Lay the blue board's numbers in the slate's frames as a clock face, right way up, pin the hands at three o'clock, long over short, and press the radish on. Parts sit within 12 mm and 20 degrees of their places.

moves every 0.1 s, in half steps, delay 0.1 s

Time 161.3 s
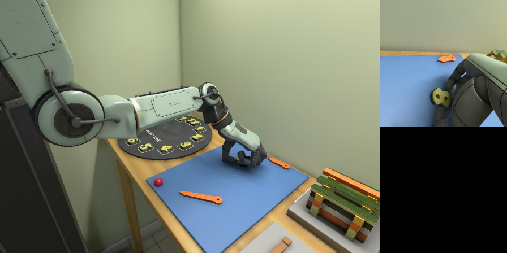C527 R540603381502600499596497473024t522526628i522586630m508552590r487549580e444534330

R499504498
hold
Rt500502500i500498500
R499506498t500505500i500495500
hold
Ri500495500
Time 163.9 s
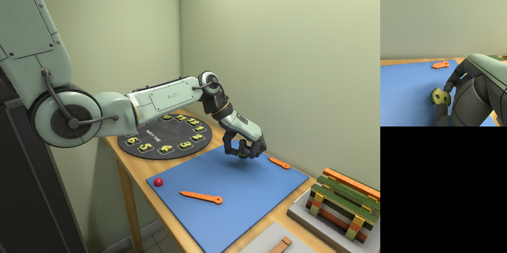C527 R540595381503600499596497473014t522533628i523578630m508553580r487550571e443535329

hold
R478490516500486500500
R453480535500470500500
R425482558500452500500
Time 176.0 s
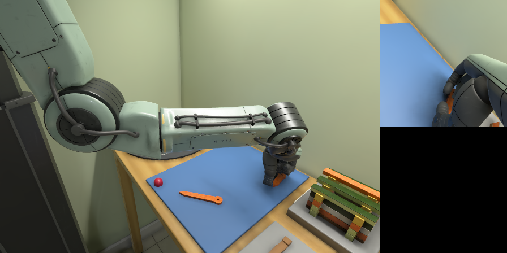C527 R557600362502600501560498580011t522535628i523578631m508553589r487548580e457533323

R504476501500520500500
R504484501500538500500
R504488501500546500500
R504490499500550500500
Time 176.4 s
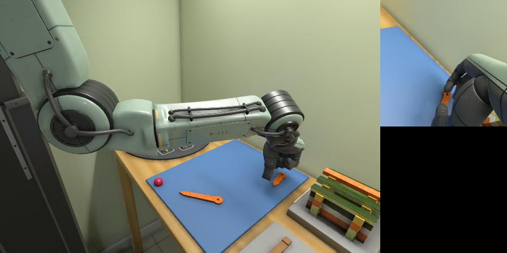C527 R558595362502600501572498570015t522533628i523580631m508553589r487548580e454533323

R506490498500550500500
R506494500500550500500
R506496500499552498500
R506498500499552498500
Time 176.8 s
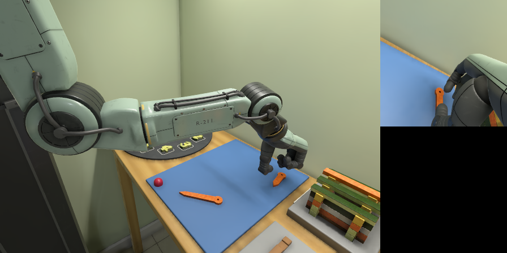C527 R559593362501600501593499538015t522533628i523580631m508553589r487548580e449534324

R504498501499550498500
R506500500500552500500
R506504500500554500500
R506504500500554500500
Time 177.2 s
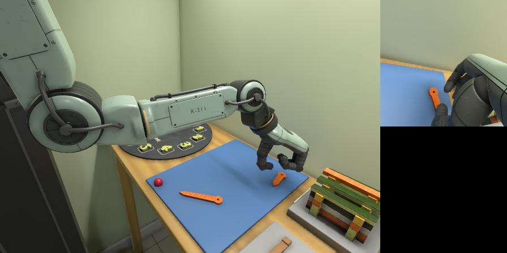C527 R560592362502600500600498504015t522533628i523580631m508553589r487548580e449534326

R506506500500556500500
R506510500500560500500
R508512499498560501500
R506510500498546501500
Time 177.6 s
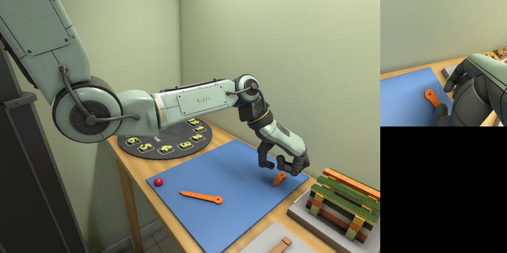C527 R561594361502600499590498457015t522533628i523580631m508553589r487548580e455533331

R504506501500530500500
R503502501500514500500
hold
R499500498
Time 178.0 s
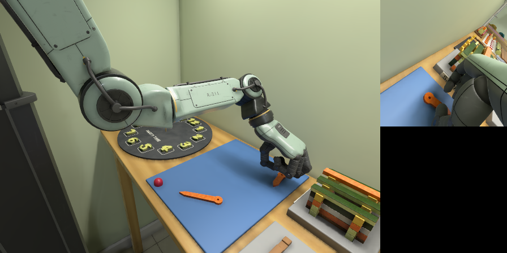C527 R563596361502600498576497436015t522533628i523580631m508553589r487548580e461530336

R499500498500500500500
R500504500500502500500
R503512503500506500500
R504522505500510500500
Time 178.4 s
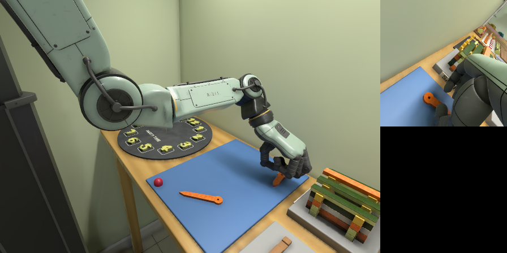C527 R562596361502600498576497435015t522533628i523580631m508553589r487548580e461530336

R503526503500508500500
R500524500
R500516500
R500508500
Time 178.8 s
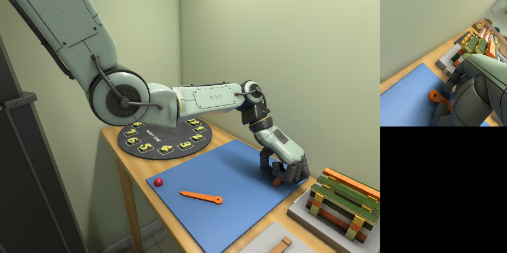C527 R563601362502600498573497431015t522533628i523580631m508553589r487548580e464529338

R500504500
hold
hold
Ri500499499
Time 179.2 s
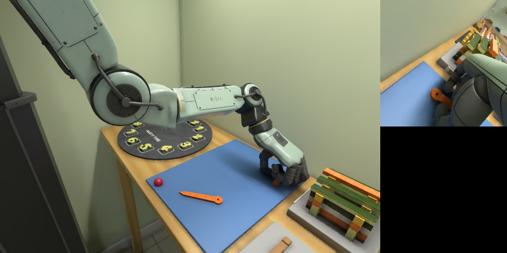C527 R563603362502600498573497431015t522533628i523580631m508553589r487548580e464529338

R499498498t500504500i500496500
Rt500505500i501495500
Ri501495500
Ri501495500
Rt500501500i500495500
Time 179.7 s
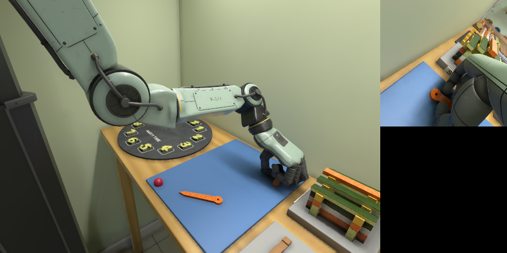C527 R563602362502600498573497431008t522537628i524575631m508553589r487548580e464529338

Rt500501500i500495500
Rt500502500i500495500
Rt500503500i501495500
Rt500500499i500499499
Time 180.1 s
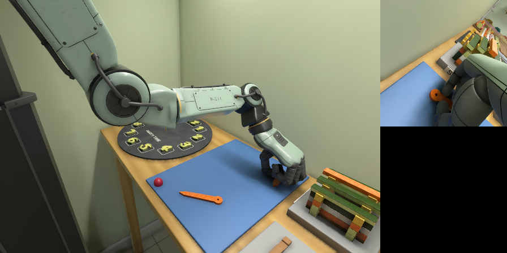C527 R563602362502600498573497431004t522538629i524570631m508553589r487548580e464529338

R500502500t501502498i501497497m500500497r500500497
Rm500500496r500500496
Rt500504499i500496499m500500496
Rm500500496r500500497
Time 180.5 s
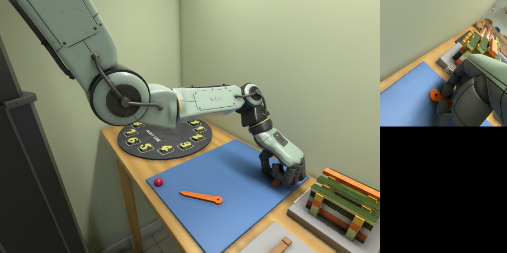C527 R563602362502600498573497431004t523538628i525569630m508553587r487548577e464529338

Rm500500496r500500497
Rm500500496r500500497
Rm500500496r500501497
R500500500
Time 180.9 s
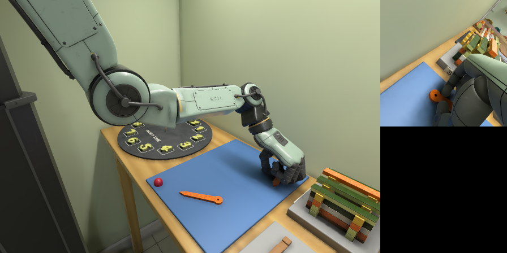C527 R563602362502600498573497431003t522538628i524569631m508553582r487549573e464529338

R500496500m500501498r500501498
R500486500
R500478500i501496498r500501498
R500468500
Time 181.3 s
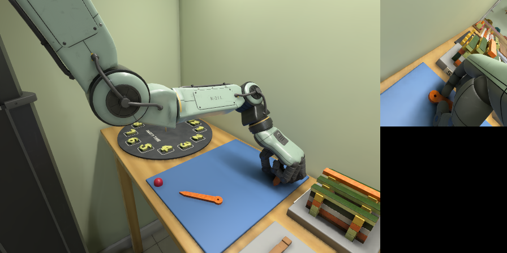C527 R563601362502600498573497431004t522538629i524569631m508554578r487550570e464529338

R500466500
R500478500
R500492500
hold
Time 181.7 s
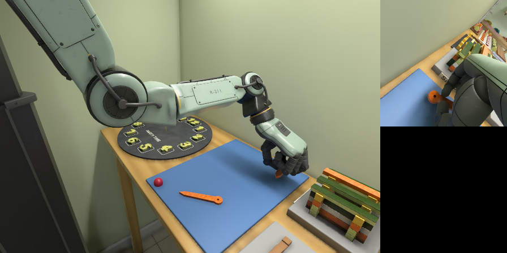C527 R563595362502600498573497431004t522538629i525569631m508554578r487551569e463529337

hold
R482490515500492500500
R459480533502484499500
R434480554502472499500
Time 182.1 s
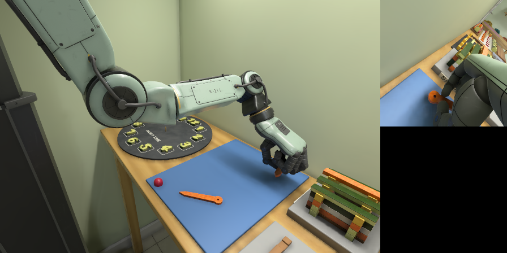C527 R562594363502600498574497433004t522538629i525569631m508554578r487551569e461530337

R416486569502464499500
R406494577504462499500
R406498579504460499500
R406500579504460501500
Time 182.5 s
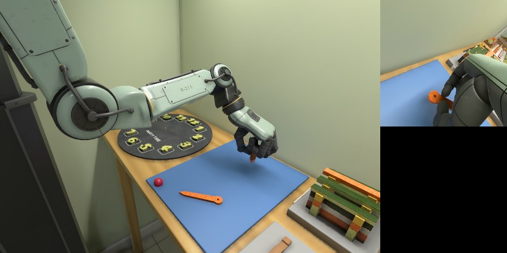C527 R545590377503600500588497453004t522538629i525569631m508554578r487551569e448534332

R406502579504460501500
R406502579504460501500
R406502579504460501500
R407500581505458502500
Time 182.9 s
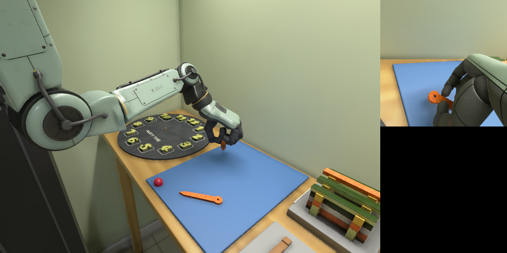C527 R524590395504600503598497481004t522538629i525569631m508554578r487551569e438535327

R408500578505460502500
R406502579505460502500
R406504579505460502500
R407502581505460502500t502504499
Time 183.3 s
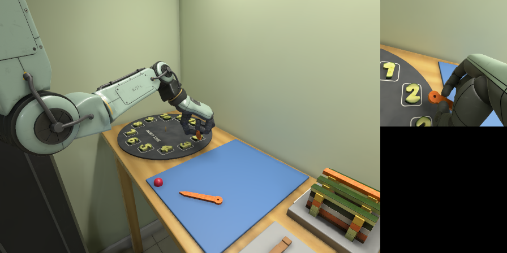C527 R504590412502600506599497511004t522538629i525569631m508554578r487551569e434536323

R407506581506460504500
R415510574506462504500
R425514564503466503500
R446516546503476503500
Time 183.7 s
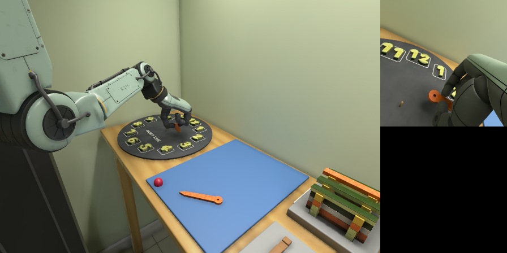C527 R484592429499600509592497540004t523538629i525568631m508554578r487551569e434536325

R467516528503486503500
R486510513
R498502505
hold
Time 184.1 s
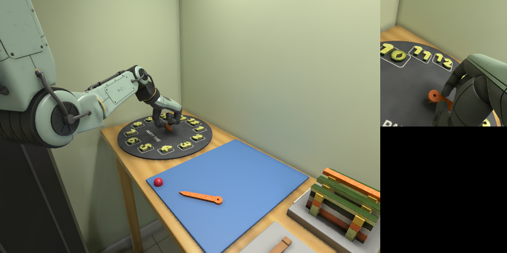C527 R475595436497599510586498551004t523538629i525568631m508554578r487551569e434535327

hold
R499502498
R500504494
R501504496
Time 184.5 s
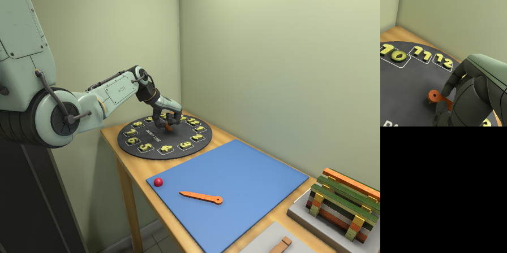C527 R475595436496599510586498551004t523538629i525568631m508554578r487551569e434535327

R501504497
R500506500
R500506500
R502506499
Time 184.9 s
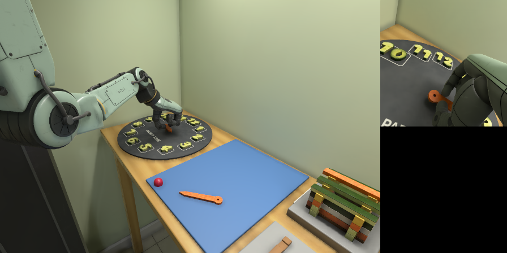C527 R475596435496599511586498550004t523538629i525568631m508554578r487551569e434535327

R502506499
R500508500
R500510500
R500512500
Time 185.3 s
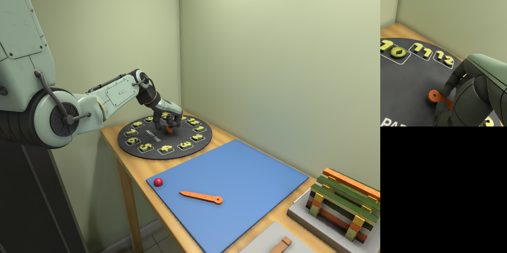C527 R476598435496599511586498550004t523538629i525568631m508554578r487551569e434535327

R500512500
R500514500
R500512500
R500510500
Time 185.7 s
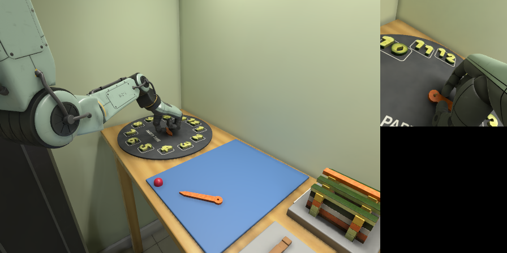C527 R476601435496599510586498551004t523538629i525568631m508554578r487551569e434535327

R500508500
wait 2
Rt500503499i500498499
Rt500501500i500499500
Rt500499500i500501500
hold
Rt500498500i500501500
Rt500498500i500502500
